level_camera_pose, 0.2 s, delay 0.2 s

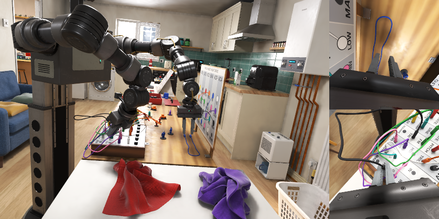R -186 326 864, -48 82 32, 55 0 83, 9. L 145 337 1012, 6 100 0, -100 6 -6, 26. Base. Camera 1215, 2 23 97, 100 -10 0
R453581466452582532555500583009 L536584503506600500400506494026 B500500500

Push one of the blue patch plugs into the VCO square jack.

R454582466452582532555500583000
